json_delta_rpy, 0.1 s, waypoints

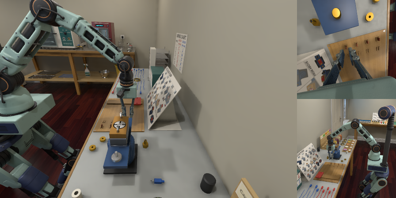R 562 19 81, 0 0 -100, -100 0 0, 19. Base. Camera 631 -600 514, 6 88 -47, 100 -5 3

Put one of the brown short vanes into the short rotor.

{"arm": {"position": {"x": 0.3, "y": 0.9, "z": -16.0}, "rotation": {"roll": 0.3, "pitch": -0.3, "yaw": 0.9}}, "base": {"forward": -0.1, "left": -0.6, "turn_left": 0.0}}
